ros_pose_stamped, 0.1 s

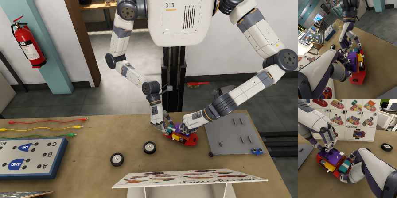R 381 -61 25, 17 51 -84, 96 -27 3, 33, tips 21 15 124, 16 83 125, 6 44 73, -10 40 65, -22 40 58. L 432 27 67, 4 -7 -100, 11 99 -7, 13, tips 15 -31 125, 24 -60 125, 6 -59 126, -10 -40 66, -21 -39 59. Base. Camera 932 -108 771, -72 -5 -70, -1 100 -7
right_pose: {position: {x: 0.3811, y: -0.0607, z: 0.0245}, orientation: {x: -0.764, y: -0.582, z: -0.231, w: 0.157}}
right_gripper: {position: 0.0329}
right_thumb: {thumb_x: 0.0207, thumb_y: 0.0154, thumb_z: 0.1239}
right_index: {index_x: 0.0157, index_y: 0.0830, index_z: 0.1249}
right_middle: {middle_x: 0.0061, middle_y: 0.0437, middle_z: 0.0732}
right_ring: {ring_x: -0.0096, ring_y: 0.0400, ring_z: 0.0652}
right_little: {little_x: -0.0216, little_y: 0.0397, little_z: 0.0585}
left_pose: {position: {x: 0.4315, y: 0.0268, z: 0.0666}, orientation: {x: 0.053, y: 0.998, z: -0.035, w: 0.024}}
left_gripper: {position: 0.0133}
left_thumb: {thumb_x: 0.0149, thumb_y: -0.0309, thumb_z: 0.1246}
left_index: {index_x: 0.0241, index_y: -0.0595, index_z: 0.1252}
left_middle: {middle_x: 0.0061, middle_y: -0.0590, middle_z: 0.1260}
left_ring: {ring_x: -0.0096, ring_y: -0.0399, ring_z: 0.0662}
left_little: {little_x: -0.0215, little_y: -0.0391, little_z: 0.0595}
base: {forward: 0.0000, left: 0.0000, turn_left: 0.000}

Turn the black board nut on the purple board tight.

right_pose: {position: {x: 0.3785, y: -0.0607, z: 0.0147}, orientation: {x: -0.765, y: -0.583, z: -0.220, w: 0.161}}
right_gripper: {position: 0.0317}
right_thumb: {thumb_x: 0.0151, thumb_y: 0.0154, thumb_z: 0.1239}
right_index: {index_x: 0.0154, index_y: 0.0790, index_z: 0.1250}
right_middle: {middle_x: 0.0061, middle_y: 0.0437, middle_z: 0.0725}
right_ring: {ring_x: -0.0096, ring_y: 0.0400, ring_z: 0.0653}
right_little: {little_x: -0.0215, little_y: 0.0397, little_z: 0.0585}
left_pose: {position: {x: 0.4329, y: 0.0272, z: 0.0656}, orientation: {x: 0.058, y: 0.997, z: -0.036, w: 0.024}}
left_gripper: {position: 0.0121}
left_thumb: {thumb_x: 0.0149, thumb_y: -0.0302, thumb_z: 0.1245}
left_index: {index_x: 0.0241, index_y: -0.0545, index_z: 0.1252}
left_middle: {middle_x: 0.0061, middle_y: -0.0596, middle_z: 0.1248}
left_ring: {ring_x: -0.0097, ring_y: -0.0399, ring_z: 0.0664}
left_little: {little_x: -0.0211, little_y: -0.0392, little_z: 0.0592}
base: {forward: 0.0000, left: 0.0001, turn_left: 0.000}
